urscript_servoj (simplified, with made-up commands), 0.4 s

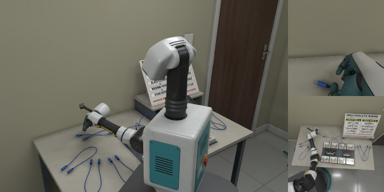R joints 38 15 61 -2 -54 62, 677 -396 48, 42 28 -86, 57 -82 0, 9, tips 18 30 106, 18 65 108, 6 44 74, -10 40 66, -22 39 60. Torso joints 351. Base. Camera -216 695 899, 38 -82 -42, -90 -43 2
servoj([0.6700, 0.2580, 1.0696, -0.0266, -0.9356, 1.0856])
rq_move(231)
set_thumb([0.018, 0.030, 0.106])
set_index([0.018, 0.065, 0.108])
set_middle([0.006, 0.044, 0.074])
set_ring([-0.010, 0.040, 0.066])
set_little([-0.022, 0.039, 0.060])
set_torso([0.351])
set_base([0.000, 0.000, 0.0000])

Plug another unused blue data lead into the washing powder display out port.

servoj([0.7181, 0.2205, 0.9475, -0.0826, -0.8641, 1.1147])
rq_move(230)
set_index([0.017, 0.065, 0.108])
